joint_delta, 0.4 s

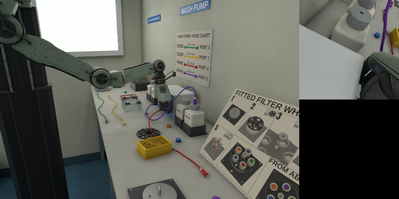R joints -91 51 50 -20 -101 107, 126 712 50, -26 20 -94, 91 -29 -31, 9, tips 20 36 128, 24 75 130, 8 53 78, -14 51 69. Torso joints 685. Base. Camera 1075 91 458, -84 45 -29, 48 88 -1

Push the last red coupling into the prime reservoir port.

R501494521499486494502t502499500i499504500m500500511r500497509
